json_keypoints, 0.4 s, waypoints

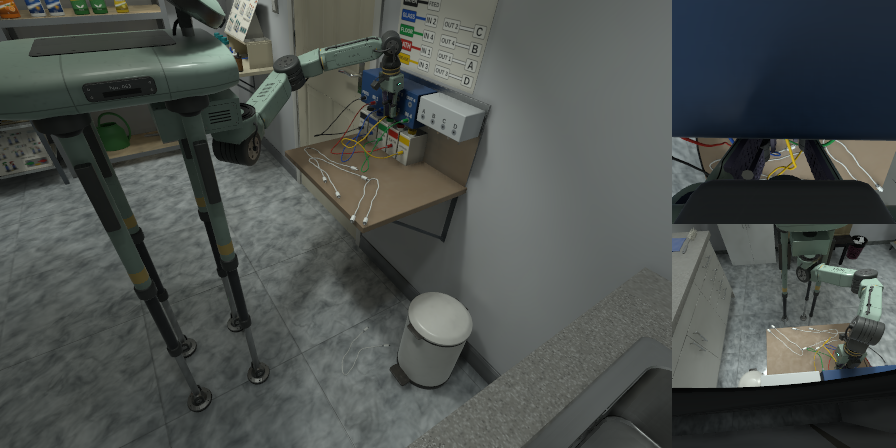R 849 51 999, 16 1 -99, 2 -100 -1, 13. Base. Camera -9 -960 1495, 41 66 -63, 86 -51 2
{"arm": {"points": [830.0, 49.8, 1117.3, 848.7, 67.5, 998.9, 849.4, 34.7, 998.7]}, "base": [0.0, 0.0, 0.000]}

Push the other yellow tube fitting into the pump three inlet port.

{"arm": {"points": [829.8, 49.7, 1117.2, 848.4, 74.6, 998.9, 849.8, 27.6, 998.6]}, "base": [-0.3, 0.0, 0.000]}
